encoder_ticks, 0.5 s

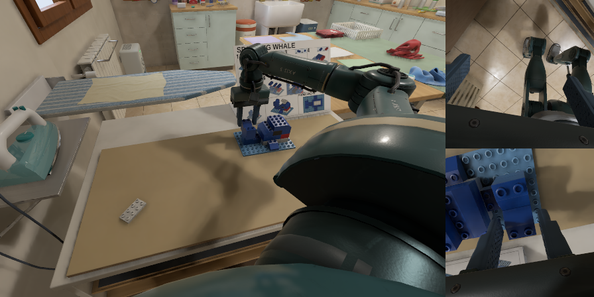R joints 61 78 -60 87 -96 91 39, 426 -514 916, 1 0 -100, 53 85 1, 41. L joints -6 121 33 125 -50 91 -133, 301 282 1125, 0 0 -100, 0 -100 0, 110. Torso joints 373. Base. Head -45 43. Camera 88 -59 1307, 52 -52 -68, -71 -71 0
2745,2940,1364,3033,961,3082,2489,41,1983,3425,2427,3474,1477,3083,530,110,373,0,0,2048,1535,2533

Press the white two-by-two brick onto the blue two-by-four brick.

2762,2963,1380,3050,974,3115,2477,41,1984,3424,2427,3475,1477,3083,531,110,374,0,0,2048,1535,2533
